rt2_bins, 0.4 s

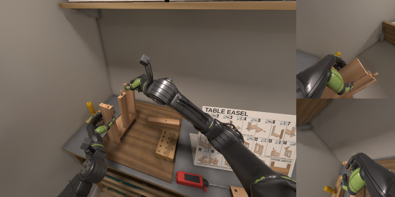R 573 -33 354, 50 76 -42, 82 -57 -5, 8, tips 17 31 106, 18 63 108, 7 44 74, -10 40 66, -22 39 60. L 523 81 226, 79 -61 0, -61 -79 0, 53, tips 15 -12 124, 21 -80 125, 5 -81 125, -12 -81 122, -27 -76 109. Base. Head -13 38. Camera 107 -19 631, 77 -17 -61, -22 -98 0

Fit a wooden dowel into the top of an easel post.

0 121 117 139 128 128 128 235 128 128 128 128 128 128 128 128 128 128 128 128 128 128 128 128 128 128 128 128 128 152 128 128 128 128 128 128 128 128 128 128 128 128 128 128 128 128 128 128 128 128
